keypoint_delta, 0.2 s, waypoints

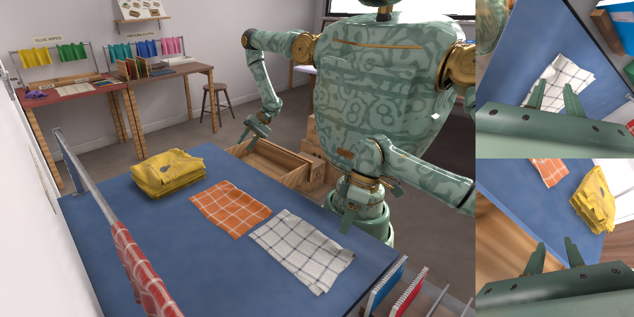R 5 553 1077, -61 63 -48, -73 -68 4, 37. L 259 539 558, -27 94 -21, -40 -31 -86, 34. Base. Camera 1376, -2 50 87, 100 4 0

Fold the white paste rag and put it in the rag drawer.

R463478380523516507505532533 L474497509529510496503502516 B500501500
